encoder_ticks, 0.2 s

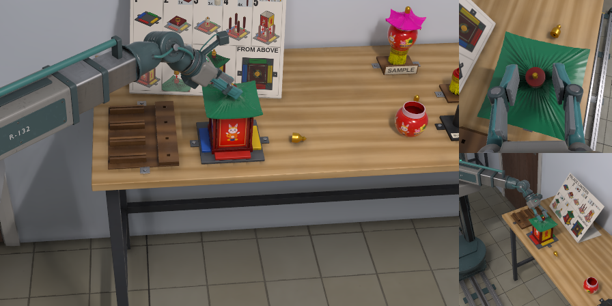R joints -39 88 64 64 -24 -45 -146, 668 419 180, 71 21 -67, 28 -96 0, 42. Torso joints 662. Base. Camera 458 -1062 1284, 11 74 -66, 99 -11 3
1602,3050,64,64,1774,1535,384,42,662,0,0,2048

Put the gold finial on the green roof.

1614,3080,76,76,1804,1472,359,46,662,0,0,2048
